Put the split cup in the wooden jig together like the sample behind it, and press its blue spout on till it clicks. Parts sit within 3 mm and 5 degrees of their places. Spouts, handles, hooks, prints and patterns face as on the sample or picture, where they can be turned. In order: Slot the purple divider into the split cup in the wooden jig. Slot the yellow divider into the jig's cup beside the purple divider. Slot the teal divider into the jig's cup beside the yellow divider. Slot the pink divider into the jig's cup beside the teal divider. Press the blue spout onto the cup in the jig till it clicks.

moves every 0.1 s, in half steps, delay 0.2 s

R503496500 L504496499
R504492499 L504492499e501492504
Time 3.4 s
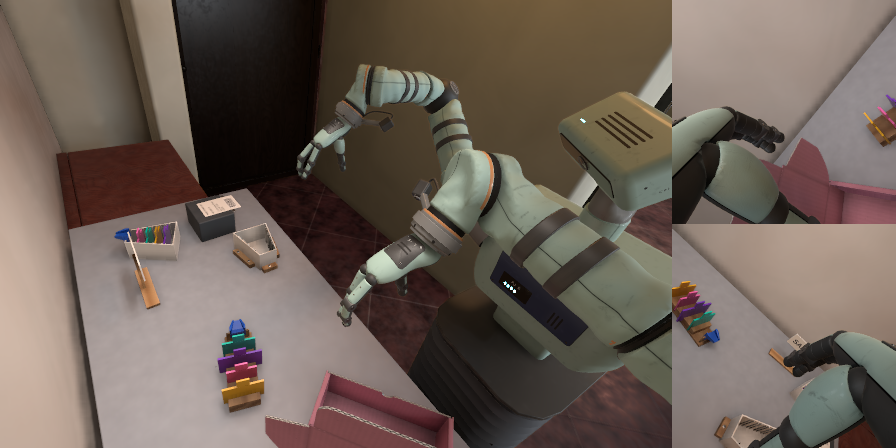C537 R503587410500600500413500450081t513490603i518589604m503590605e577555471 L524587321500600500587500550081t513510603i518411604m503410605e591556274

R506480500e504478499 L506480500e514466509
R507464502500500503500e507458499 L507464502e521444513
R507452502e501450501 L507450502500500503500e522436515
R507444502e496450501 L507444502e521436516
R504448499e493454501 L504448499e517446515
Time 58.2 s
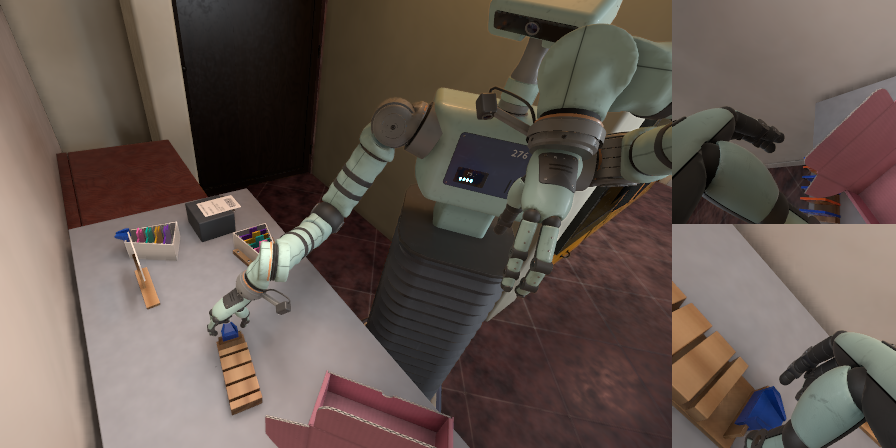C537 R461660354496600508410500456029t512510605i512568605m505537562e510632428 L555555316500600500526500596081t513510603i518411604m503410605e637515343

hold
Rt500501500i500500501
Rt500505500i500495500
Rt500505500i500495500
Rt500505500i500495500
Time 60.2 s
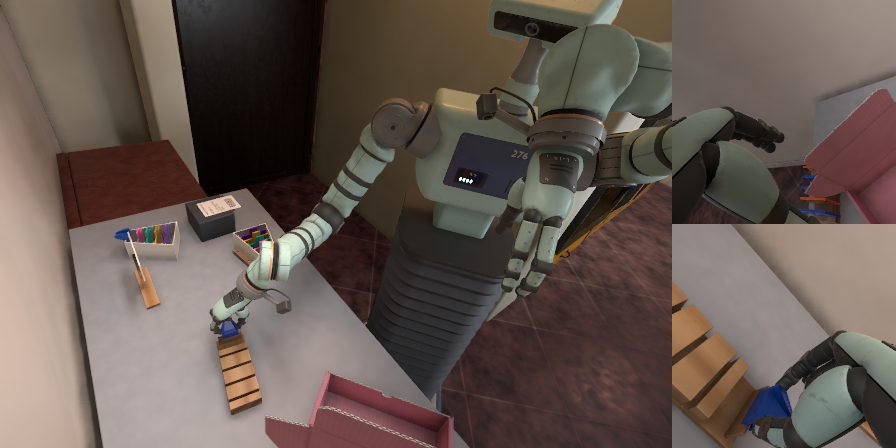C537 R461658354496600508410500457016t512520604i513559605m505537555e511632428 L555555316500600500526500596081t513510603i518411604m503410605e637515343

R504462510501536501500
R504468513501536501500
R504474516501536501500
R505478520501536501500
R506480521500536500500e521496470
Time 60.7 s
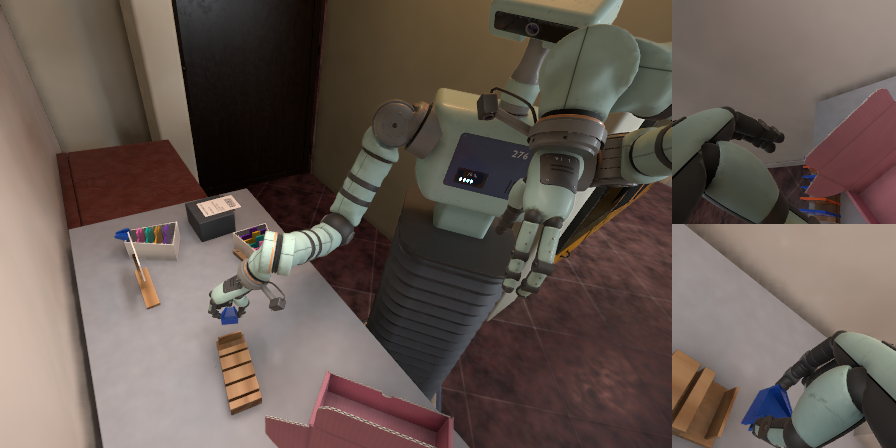C537 R461648356499600509401500485016t512520604i513559605m505538553e518633416 L555555315500600500526500597081t513510603i518411604m503410605e637515343

R508484523500536500500
R506486524501536501500
R506490527501536501500
R508492529501536501500
R506494530501534501500
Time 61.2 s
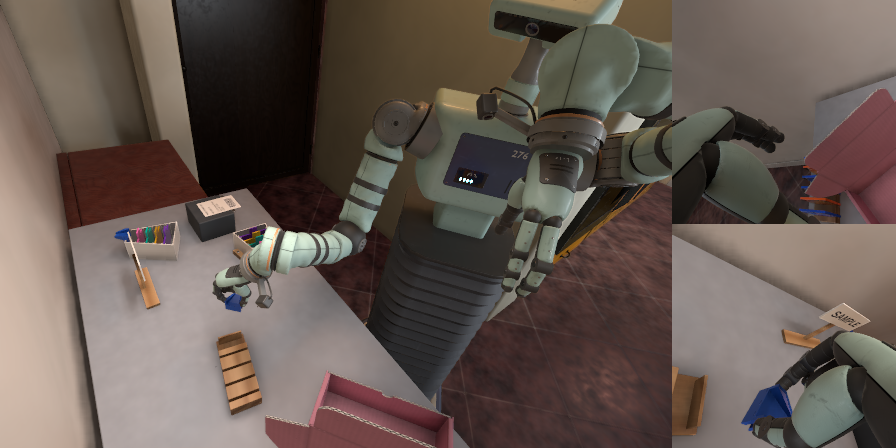C537 R462644361501600508402500520016t512520604i513559605m505538553e525632408 L555555316500600500526500596081t513510603i518411604m503410605e637515343

R506496530501534501500
R507496531500536500500
R509496533500536500500
R509496533503536500500
R507496531503536500500e505490485
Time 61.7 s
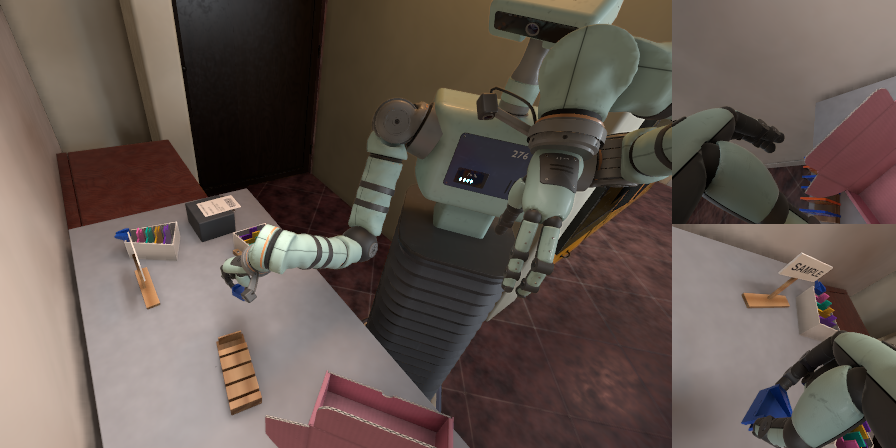C537 R464644369504600508414499551016t512520604i513559605m505538553e531630401 L555555316500600500526500596081t513510603i518411604m503410605e636515343

R507498531500536500500e499494490
R506498533500536500500e500494489
R507498531500534500500e502492484
R507496531500534500500e502490484
R507496531503536500500e499490484
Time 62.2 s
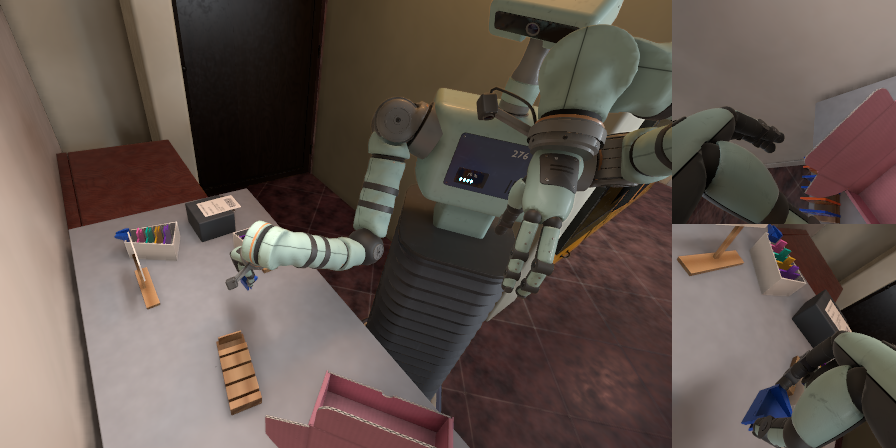C537 R465644378507600506437499578016t512520604i513559605m505538553e534628397 L555556316500600500526500596081t513510603i518411604m503410605e636515343

R506496533503536500500e498488483
R507496531500534500500e501486480
R507496531500536500500e502486479
R507496531500536500500
R507496531500534500500
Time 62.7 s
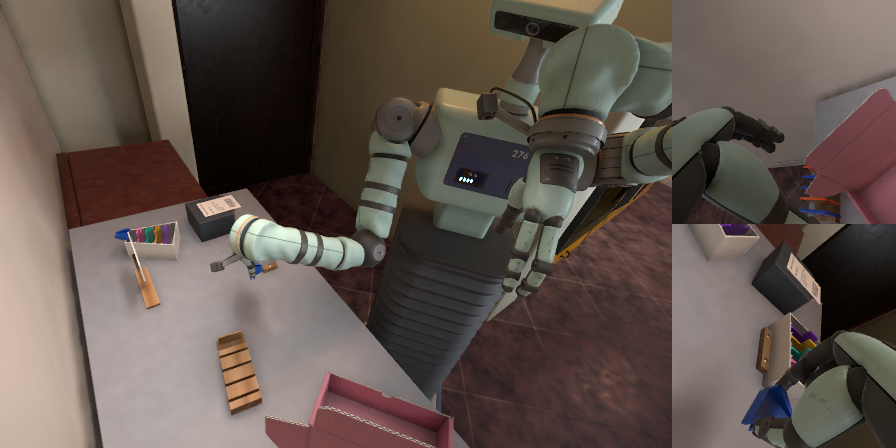C537 R466644386508600504466499594016t512520604i513559605m505538553e534625393 L555555315500600500526500596081t513510603i518411604m503410605e637515343

R507496531501534501500
R506496533503536500500
R509496533501536499500
R509496533500536500500t505537483e494474473
R507496531500536500500e491472473
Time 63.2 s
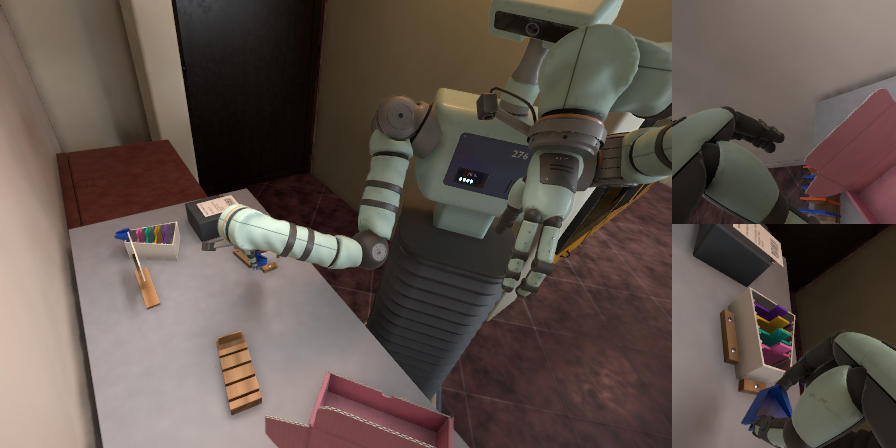C537 R468644395509600501500499600016t512520604i513559605m505538553e534621387 L555555315500600500526500596081t513510603i518411604m503410605e637515343

R507496531500534500500e485474475
R507496531501534501500e484474477
R507496531503536500500e479472478
R507498531501536499500e477470481
R506498533500536500500e475472482
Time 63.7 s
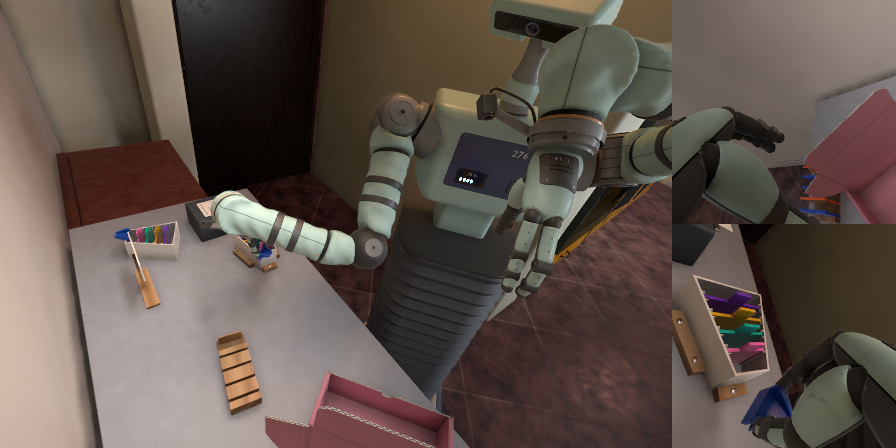C537 R469644403509600498534499594016t512520604i513559605m505538553e531614380 L555556316500600500526500596081t513510603i518411604m503410605e637515343

R507500531500534500500e474472484
R507502531500534500500e471472486
R508506529500536500500e469472491
R506514524500536500500e469472493
R505518520500530500500e473476495
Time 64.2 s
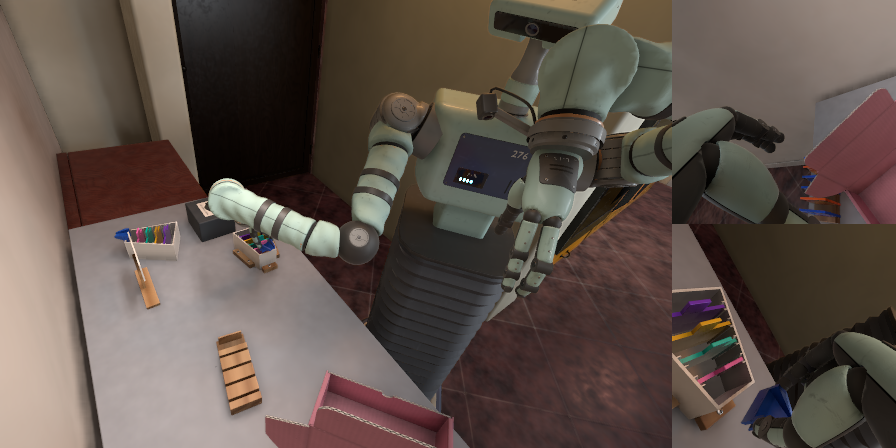C537 R471645412508599495564499577016t512520604i513559605m505538553e523606375 L555555316500600500526500596081t513510603i518411604m503410605e637515343

R504520513500522500500e479482495
R503512506503512500500e489490497
hold
R504496502500500500500
hold
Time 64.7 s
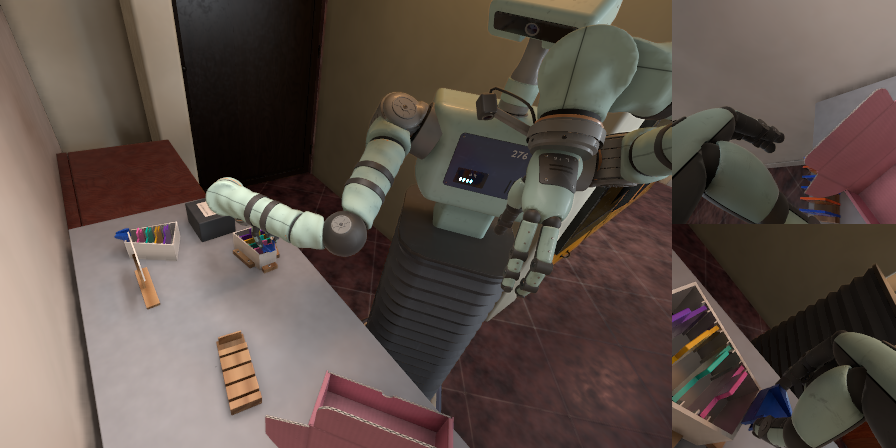C537 R471650416507600493581498559016t512520604i513559605m505538553e517601374 L555556316500600500526500596081t513510603i518411604m503410605e637515343

hold
hold
R501498501
hold
R501498501
hold
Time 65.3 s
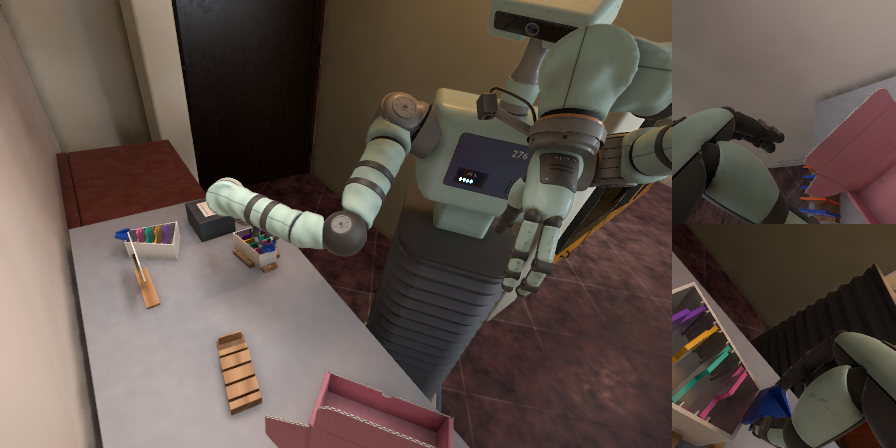C537 R471650416507600493581498559016t512520604i513559605m505538553e517601374 L555555316500600500526500596081t513510603i518411604m503410605e637515343

hold
R504502502499500501500
R504510502
R503514503499500501500e499498499
R501518501e496496498
R500520500e497500503
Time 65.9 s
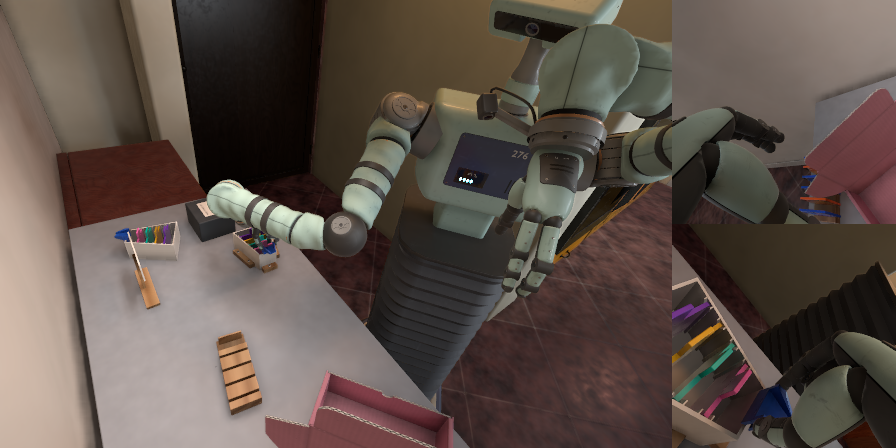C537 R471652416507599493581499559016t512520604i513559605m505538553e517601375 L555555316500600500526500596081t513510603i518411604m503410605e637515343

R500520500e496502504
R499524501t506537483e496502504
R497528500e494506505
R496526501e497508506
hold
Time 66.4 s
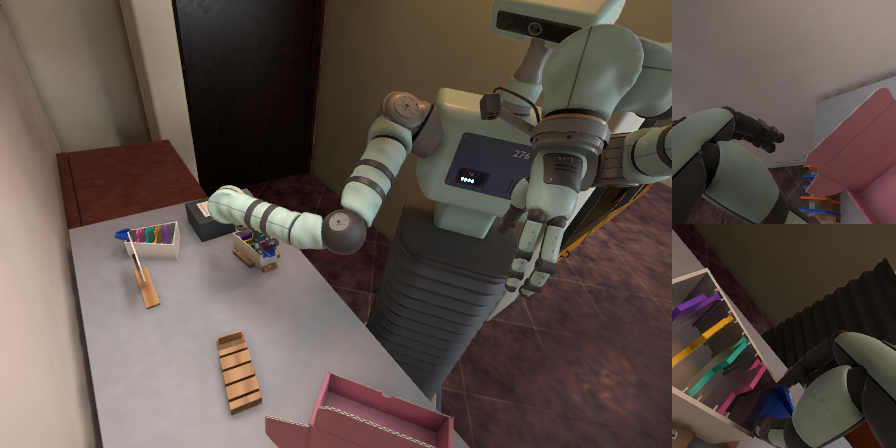C537 R471656416506600493581499559016t511520604i512559605m505538553e516600375 L556555316500600500526500597081t513510603i518411604m503410605e637515343

R497516500
R500506500e503494494
R501496501e500486492
R503488500e500486492
R504488502 L503496503
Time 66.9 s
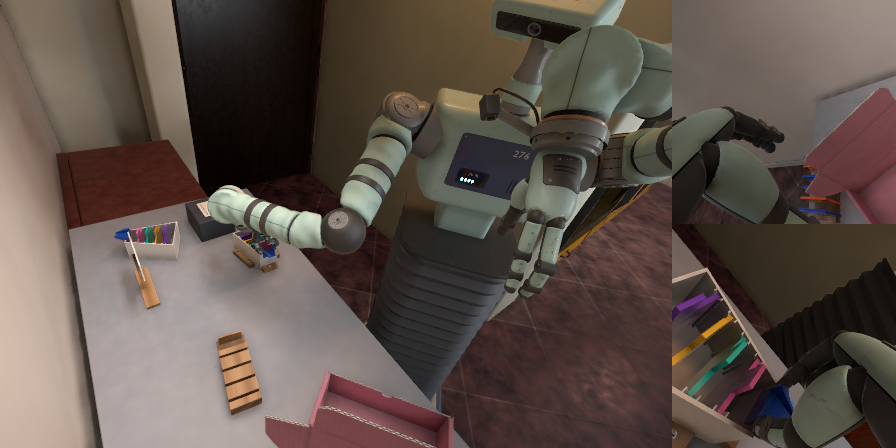C537 R471655416506600492581499559016t512520604i513559605m505538553e515599374 L555556315500600500526500596081t513510603i518411604m503410605e636515343

hold
hold
Rt504537483
hold
hold
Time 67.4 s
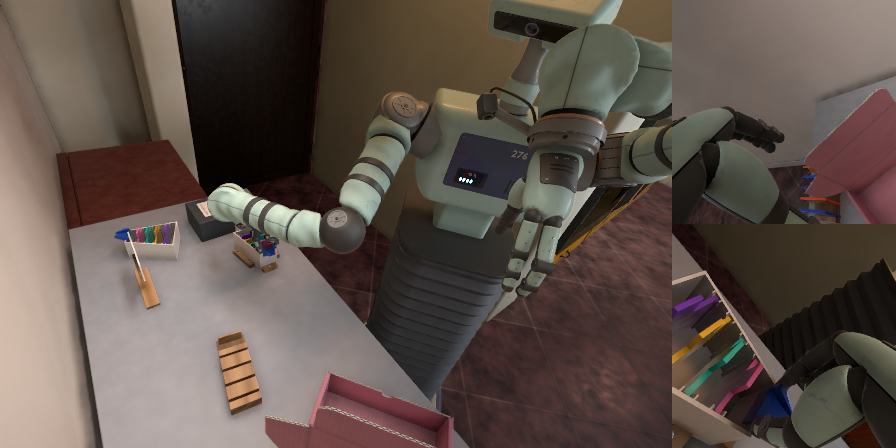C537 R471654416507599492581499559016t513519604i513559605m505538553e515598373 L555555316500600500526500596081t513510603i518411604m503410605e637515343

R503500500
R503502500
hold
R503498503
hold
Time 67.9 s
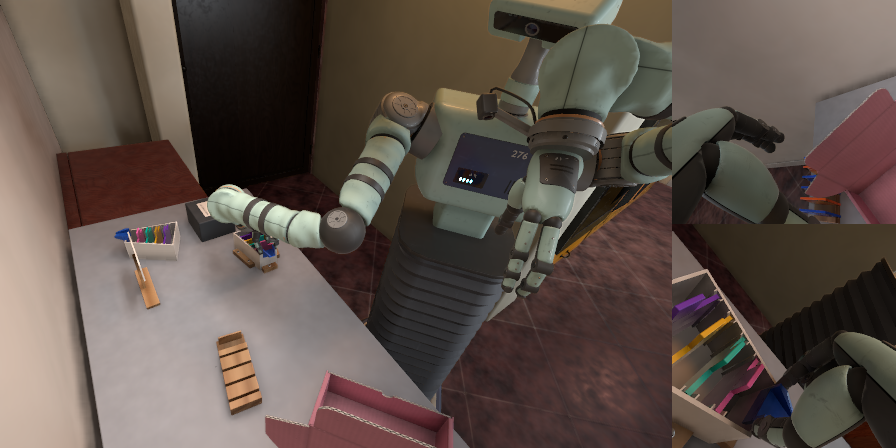C537 R471655416507599492581499559016t513520604i513559605m505538553e515598373 L555555315500600500526500596081t513510603i518411604m503410605e637515343

hold
Rt502526491i504475491
Rt501506499i501494499
Rt500499500i499500500
Rt500499500i497501500
Rt500499500i499502500
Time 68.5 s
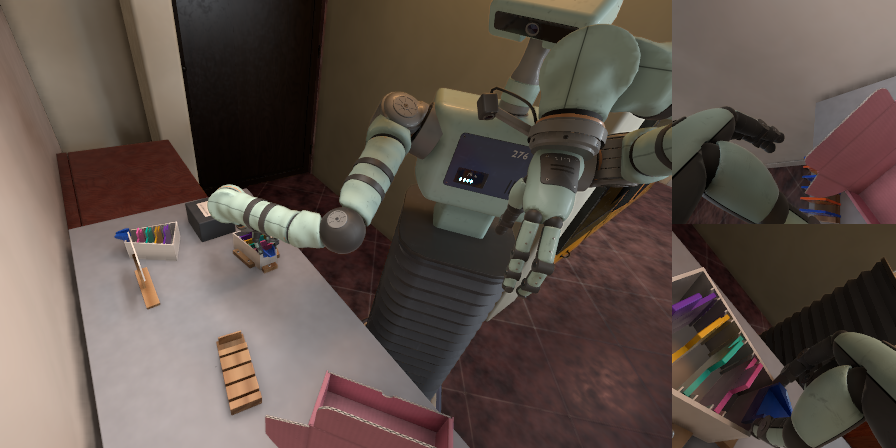C537 R472655416507599492581499559018t513518604i515560605m505538553e515598373 L555555315500600500526500596081t513510603i518411604m503410605e637515343

Rt500498500
Rt500492500i500507500m500499502
Rt500489500i500511500m500500505
Rt500492500i500509500m500500506
Rt500497500i500503500m500500505
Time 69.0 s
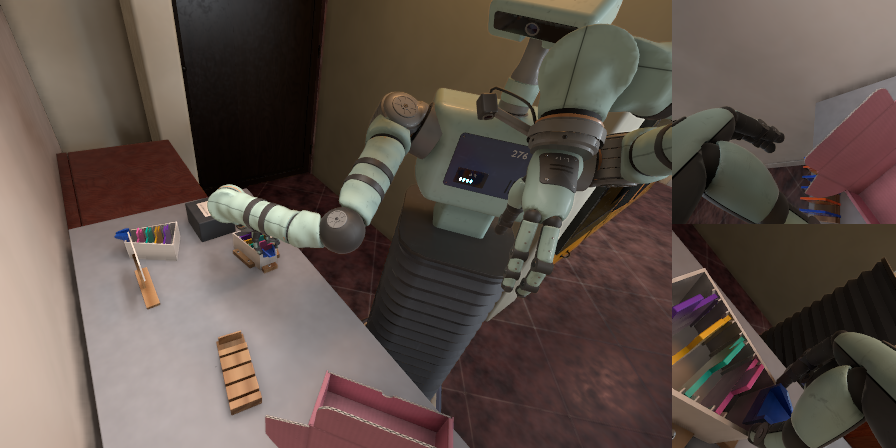C537 R471655416507599492581499559026t513513604i513565605m505537553e515598373 L555555315500600500526500596081t513510603i518411604m503410605e637515343

Rm500500504
Rm500499504
R501492501
R501480501
R503462500
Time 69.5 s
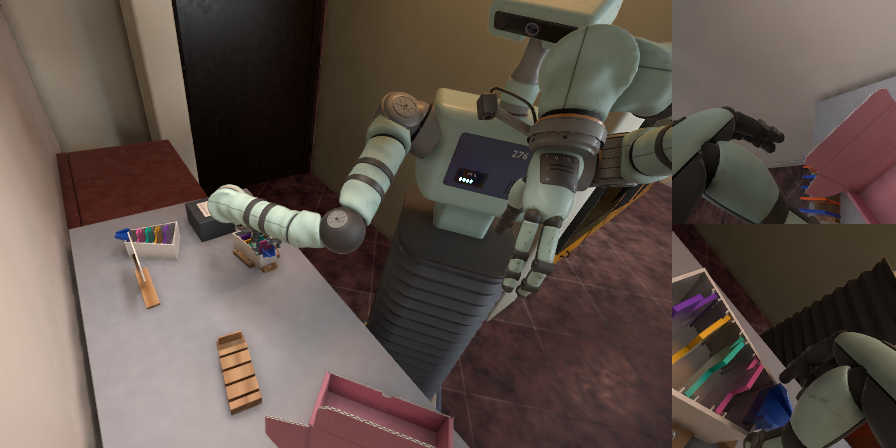C537 R471655416507599492581499559033t513508604i513571605m505537561e515598373 L555555315500600500526500596081t513510603i518411604m503410605e637515343

R499438496
R490420493
R482416487
R476424484
R479444487e480448491
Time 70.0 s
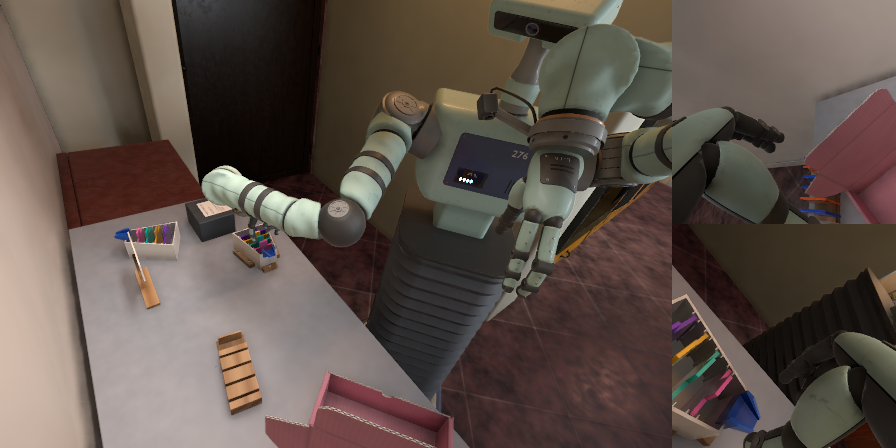C537 R469640415506600492581500559033t513508604i513571605m505537562e514591370 L555555315500600500526500596081t513510603i518411604m503410605e637515343

R489466491
R497482497
hold
hold
R501498501
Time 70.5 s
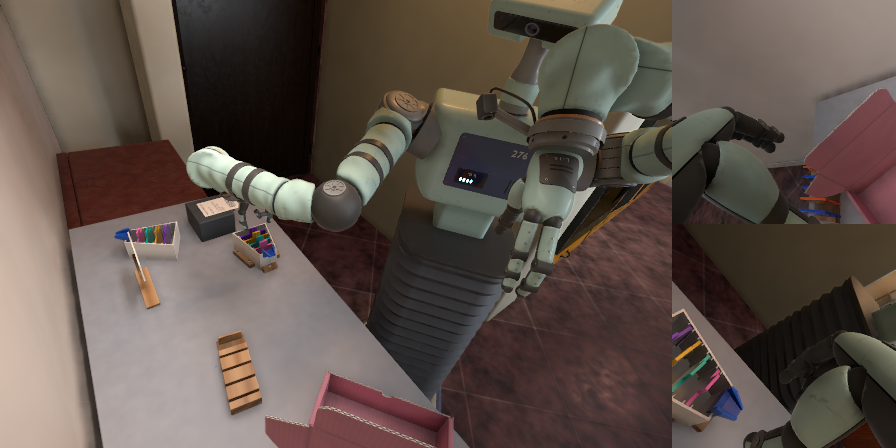C537 R465630412507599492581499559033t513508604i513571605m505537562e510580368 L555555315500600500526500596081t513510603i518411604m503410605e637515343

hold
hold
hold
hold
hold
hold
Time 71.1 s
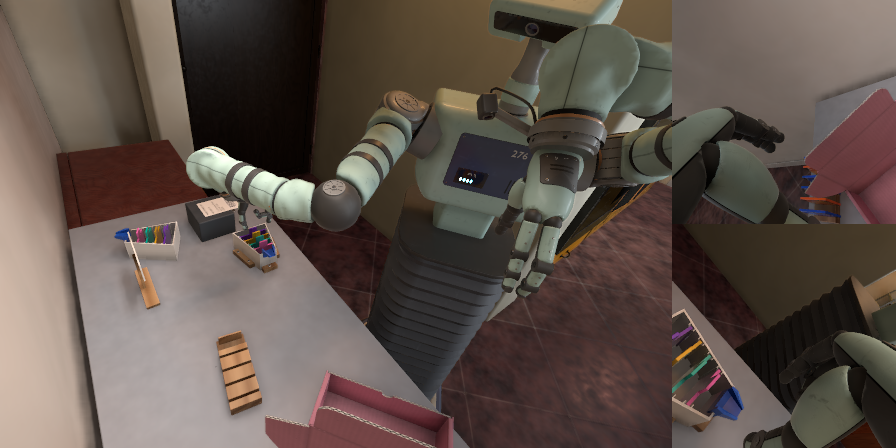C537 R465630412507599492581499559033t513508604i513571605m505537562e510580368 L555555315500600500526500596081t513510603i518411604m503410605e637515343

hold
hold
hold
hold
hold
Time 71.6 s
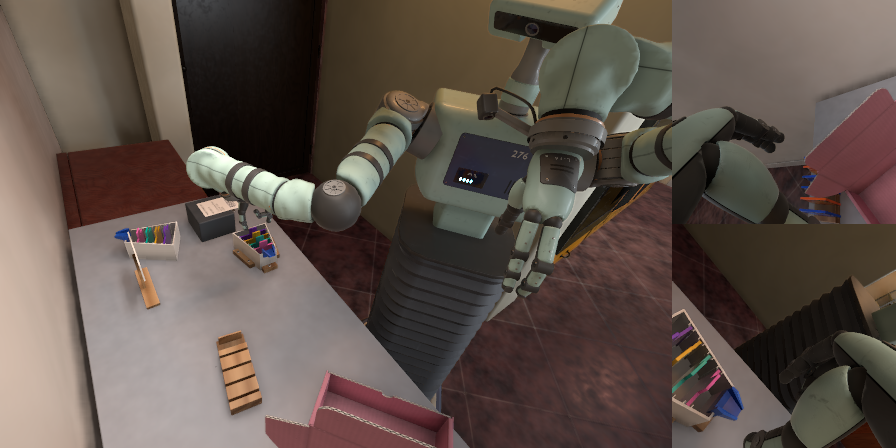C537 R465630412507599492581499559033t513508604i513571605m505537562e510580368 L555555315500600500526500596081t513510603i518411604m503410605e637515343

done
